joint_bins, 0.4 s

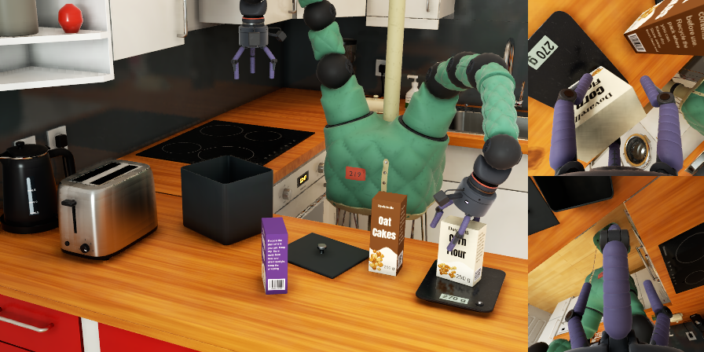R joints 1 -5 7 107 -21 72 5, 401 -291 395, 0 0 -100, 0 -100 0, 102. L joints 22 62 0 46 2 77 147, 654 348 117, -8 -40 -91, -19 -89 41, 77. Torso joints 363. Camera 2182 622 770, -85 -42 -32, -44 90 0

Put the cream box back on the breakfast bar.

128 128 128 128 128 128 128 255 128 128 128 128 128 128 128 133 128
